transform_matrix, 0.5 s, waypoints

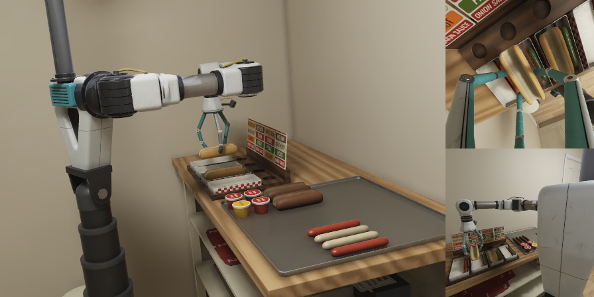R 540 -19 104, 1 0 -100, -100 -2 -1, 65, tips 0 -37 199, 37 21 200, -33 18 199. Base. Camera -625 -1297 504, 67 71 -23, 71 -70 -10
matrix: 0.020 -1.000 0.011 0.540 -1.000 -0.020 0.002 -0.019 -0.002 -0.011 -1.000 0.104; gripper: 0.065; thumb: 0.000 -0.037 0.199; index: 0.037 0.021 0.200; middle: -0.033 0.018 0.199
base: 0.000 0.000 0.000

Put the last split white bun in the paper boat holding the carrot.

matrix: 0.021 -1.000 0.019 0.578 -1.000 -0.021 0.006 0.070 -0.006 -0.019 -1.000 0.082; gripper: 0.063; index: 0.033 0.019 0.200; middle: -0.032 0.019 0.199
